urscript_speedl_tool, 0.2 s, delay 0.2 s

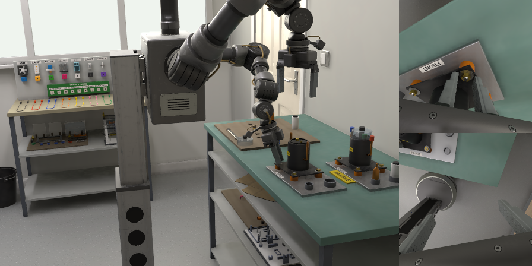R 285 273 1377, 0 100 0, 64 0 -77, 110. L 298 617 1730, 30 94 -14, 40 0 92, 26. Base. Camera 666, -1 28 96, 100 3 0

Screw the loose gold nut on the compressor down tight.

speedl(in_tool([0.000, 0.000, 0.000, 0.00, 0.00, 0.00]), a=5) # right
rq_move(0) # right
speedl(in_tool([0.000, 0.003, 0.000, -0.29, -0.02, -0.82]), a=5) # left
rq_move(235) # left
set_base([0.000, 0.000, 0.00])
